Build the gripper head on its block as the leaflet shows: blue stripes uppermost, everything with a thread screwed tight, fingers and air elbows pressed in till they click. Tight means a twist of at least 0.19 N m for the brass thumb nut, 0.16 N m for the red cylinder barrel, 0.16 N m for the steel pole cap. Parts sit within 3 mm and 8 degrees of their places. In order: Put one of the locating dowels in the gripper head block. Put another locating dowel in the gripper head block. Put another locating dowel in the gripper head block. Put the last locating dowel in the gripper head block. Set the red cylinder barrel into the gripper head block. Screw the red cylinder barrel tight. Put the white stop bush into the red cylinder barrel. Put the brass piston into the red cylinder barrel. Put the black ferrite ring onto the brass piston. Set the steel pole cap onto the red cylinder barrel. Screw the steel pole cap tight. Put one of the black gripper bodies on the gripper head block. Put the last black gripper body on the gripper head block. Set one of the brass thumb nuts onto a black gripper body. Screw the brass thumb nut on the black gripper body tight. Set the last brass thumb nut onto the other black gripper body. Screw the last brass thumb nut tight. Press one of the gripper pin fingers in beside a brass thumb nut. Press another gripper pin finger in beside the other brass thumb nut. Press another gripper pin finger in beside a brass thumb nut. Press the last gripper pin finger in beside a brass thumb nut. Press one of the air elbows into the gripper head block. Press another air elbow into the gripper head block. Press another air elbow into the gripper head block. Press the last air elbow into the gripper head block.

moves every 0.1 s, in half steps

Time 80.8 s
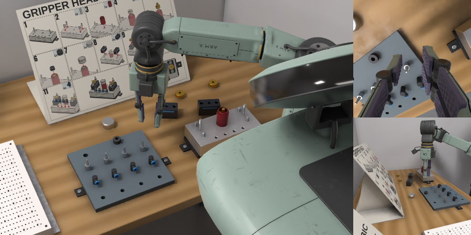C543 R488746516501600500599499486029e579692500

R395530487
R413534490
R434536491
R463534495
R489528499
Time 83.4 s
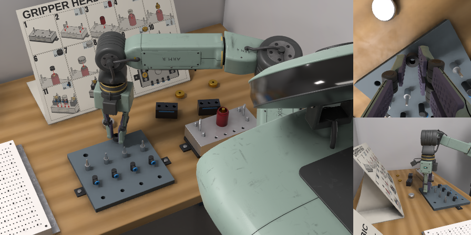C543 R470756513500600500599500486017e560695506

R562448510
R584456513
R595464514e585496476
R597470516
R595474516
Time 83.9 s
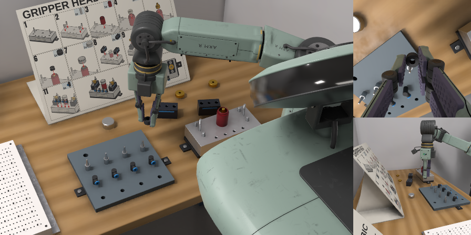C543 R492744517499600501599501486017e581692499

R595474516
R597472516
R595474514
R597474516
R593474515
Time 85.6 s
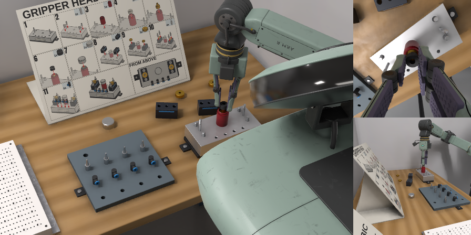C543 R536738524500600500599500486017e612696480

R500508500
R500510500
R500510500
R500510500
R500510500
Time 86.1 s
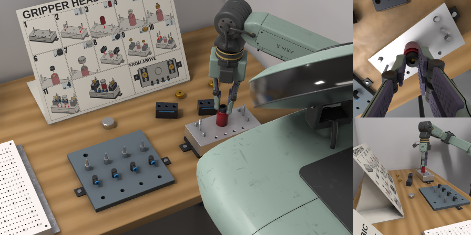C543 R536741524500600500599500486017e613697480

R500508500500500500510
R500504500
hold
hold
hold
hold
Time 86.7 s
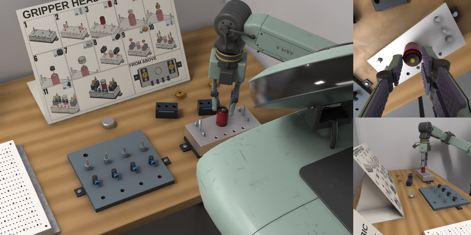C543 R536742524500600500599500486027e613698480

R498480501
R490462501500496500500
R459470504500482500500
R429490508500466500516
R415510510500452500500
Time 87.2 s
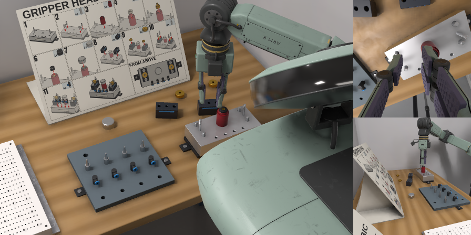C543 R525737525500600500600500503028e606695485

R411518509500444500500
R411522509500440500500
R414520508500438500500
R413522509501434502500
R413522509503432501500
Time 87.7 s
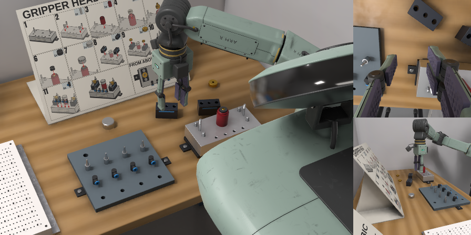C543 R502742528500600499581500558043e587699499

R413522509503434501500
R411522509501432502500e424496526
R411522509501434502500e423494522
R414520508503436501500
R413524509501440502500
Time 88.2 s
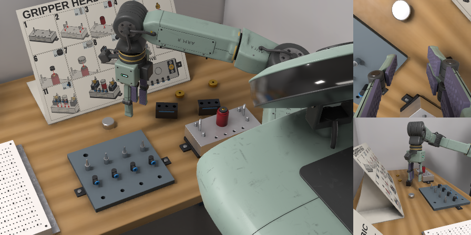C543 R480747529500600500538500592043e566701507

R415526510501444502500
R428532510503454501500
R443538505503466501500
R468538504501482502500
R490530501
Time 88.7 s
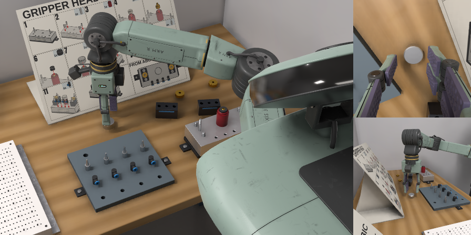C543 R463757531500600499501501600043e550706509

R501514502
hold
hold
R500502500
hold
hold
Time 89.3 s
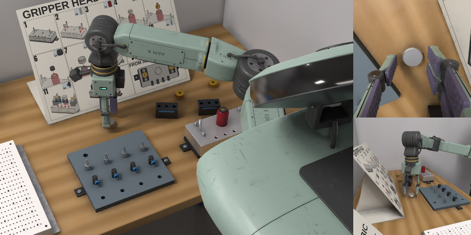C543 R463758531500600500502500600043e550708509

R500512500
R502524499
R502526499
R500520500
R498510501
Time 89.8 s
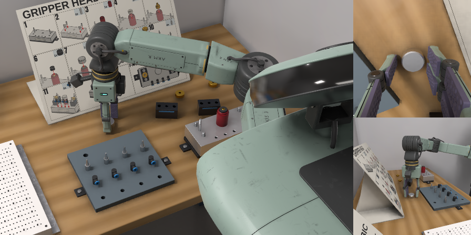C543 R463763531500600500502500600044e551710510

hold
hold
R500500500500500500460
R500500500500500500460
R500500500500500500460
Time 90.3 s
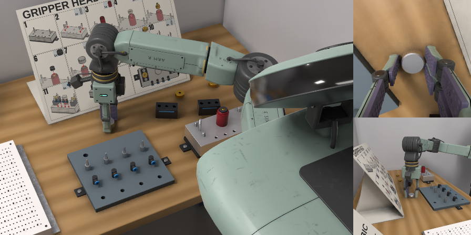C543 R463764531500600500502500600032e551710510

R500500500500500500464
hold
hold
hold
hold
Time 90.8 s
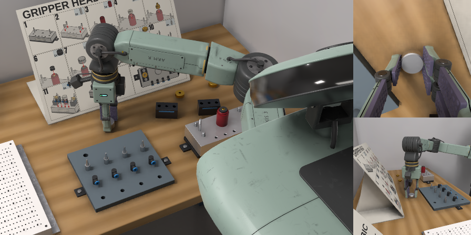C543 R463764531500600500502500600030e551710510

R500482500
R504462501500498500500
R525448499500488500500
R547446496499476498500
R565452494500464500500
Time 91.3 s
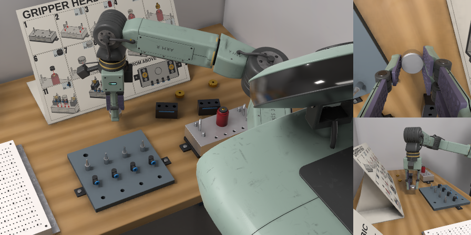C543 R470753531500600500489500599030e555705509

R575464491500454500500
R581474491499448498500
R579476492499446498500e571480480
R581478491499442498500e574476475
R581476491497440499500e568492476
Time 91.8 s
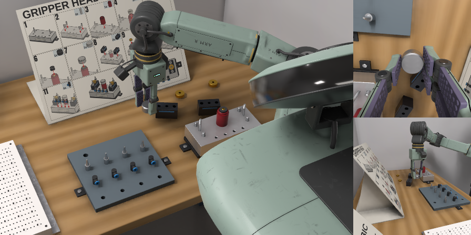C543 R492746528500600501442499582030e575701504

R581478491497438499500e568486470
R579480492499440498500e568476464
R579476492500440500500e564488465
R579476492498440501500e563488461
R581478491497440499500e561480456
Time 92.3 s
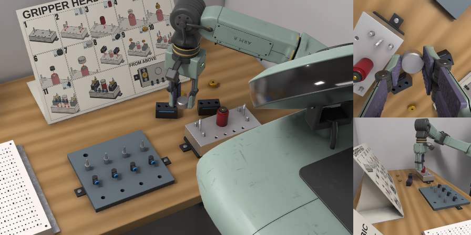C543 R513740526499600500407499538030e594698495

R581476491499442498500e560488456
R581476491500446500500e558484450
R577482492499452498500e554488452
R569494493499458498500e545508463
R557508495500468500500e537506465
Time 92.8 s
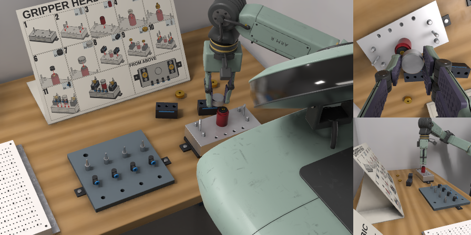C543 R533736524499600500400499493030e609696483

R533518498500484500500e523492472
R512518498499494498500e508486485
R500512500e501492496
Re499494498
R500500500
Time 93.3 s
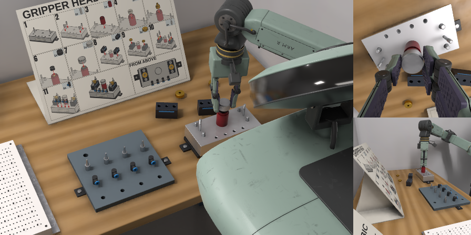C543 R536739524500600500401500488030e612694479

hold
hold
R500502500
hold
R500506500
R500508500
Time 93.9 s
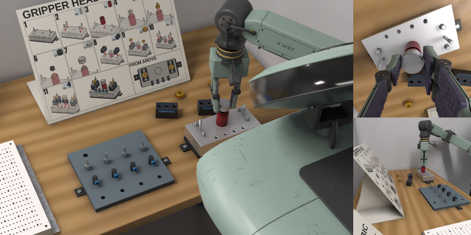C543 R536739524500600500401500488030e612694479

R500508500
R500506500
R500508500
R500508500
hold
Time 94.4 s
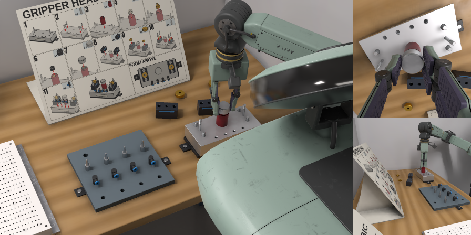C543 R536742524500600500401500488030e613695479

hold
R500502500500546500500
R500502500500592500500
R499502498500612500500
R499502498500612500500e500484492
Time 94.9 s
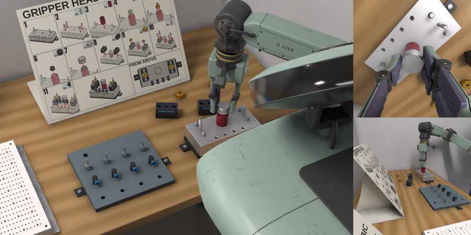C543 R536742524500600500409500541030e612690477

R499502498500610500500
R499502498500612500500e502502499
R499502498500610500500e502502499
R499502498500612500500e504508501
R499502498500610500500e501498497
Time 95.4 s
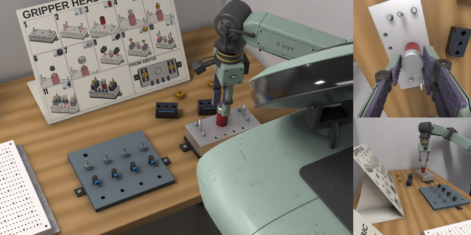C543 R536742524500600500489500599030e612689476

R499502498500610500500e501506502
R499502498500612500500e499496498
R500502500500612500500e501504502
R500502500500612500500e499506504
R500502500500610500500e501510504
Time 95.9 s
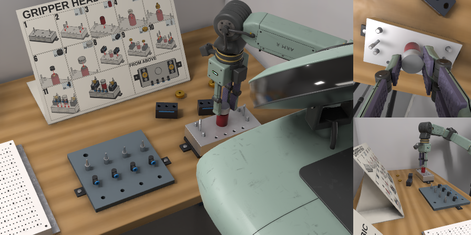C543 R536742524500600500580500560030e612690477

R500502500500610500500e500500500
R500502500500610500500e501504502
R500502500500614500500e500498500
R500502500500610500500e501504502
R500502500500610500500e500500500
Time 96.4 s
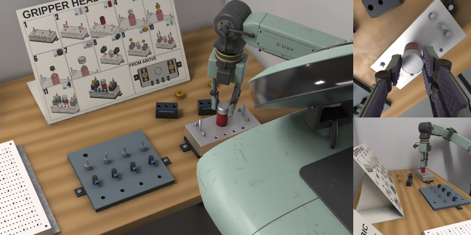C543 R536742524500600500592500461030e612690477

R500502500500608500500e501504502
R500502500500610500500e498498501
R500502500500610500500e502502499
R500502500501610502500
R500502500500602500500e496474489
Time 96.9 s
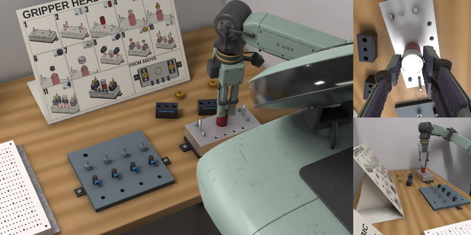C543 R536742524500600500524500403030e612689476

R500502500500566500500
hold
hold
R500502500500500500500
hold
R500502500500498500510
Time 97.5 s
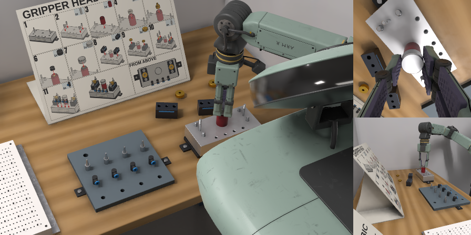C543 R536742524500600500484500401030e611686475

hold
hold
hold
R500498500500492500500
R500500500500456500500
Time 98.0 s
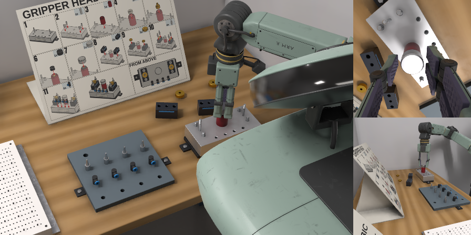C543 R536742524500600500491500400040e612686475

R498500501500416500500
R498500501500396500500
R500500500500392500500
R499500498500392500500e503544518
R500500500500394500500
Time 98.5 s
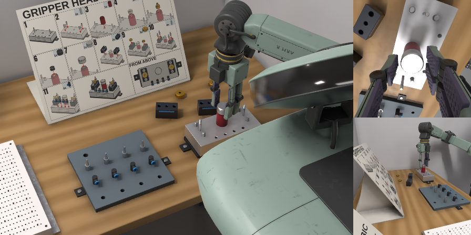C543 R536742524500600500577500436040e613696479

R500502500500392500500e501512504
R500500500500390500500
R499498498500392500500e500498500
R500500500500392500500e501496497
R500500500502392499500e500500500
